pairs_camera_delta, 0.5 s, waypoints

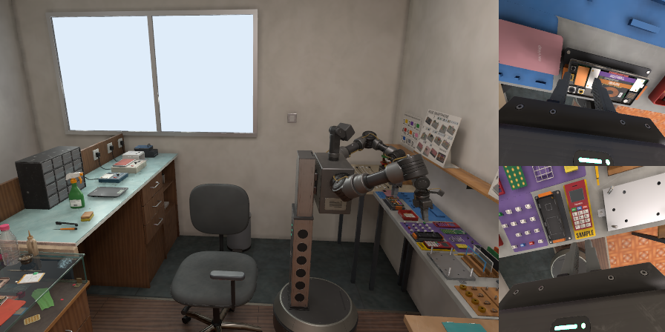R 900 268 1669, 25 93 27, -7 29 -95, 13. L 1008 201 2271, 0 96 28, -7 28 -96, 40. Base. Camera 1754, 0 -96 -29

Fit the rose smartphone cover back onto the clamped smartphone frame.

R: position x=+0 y=+0 z=+0 | L: position x=+9 y=-13 z=+34 rotation rx=+0.2 ry=-25.1 rz=-7.6 grip=+48 | base forward=+0 left=+0 turn_left=+0.0
